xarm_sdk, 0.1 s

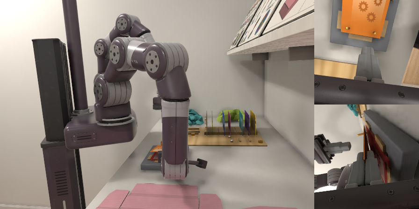R 241 -232 52, 24 96 -17, -8 -15 -99, 6. L 264 -84 100, -11 -23 -97, -91 42 0, 0. Base. Camera 13 -1036 356, 22 96 -16, 97 -24 -6
right.set_servo_cartesian([241.3, -232.4, 52.3, -99.7, 2.1, -14.7])
right.set_gripper_position(50)
left.set_servo_cartesian([264.5, -84.2, 99.7, 179.9, -14.6, -115.0])
left.set_gripper_position(0)
base.move(0.0, 0.0, 0.0)

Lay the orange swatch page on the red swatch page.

right.set_servo_cartesian([241.3, -231.8, 50.6, -100.4, 2.1, -14.8])
right.set_gripper_position(177)
left.set_servo_cartesian([264.6, -84.2, 99.8, 179.9, -14.7, -115.0])
base.move(0.2, 0.0, 0.0)
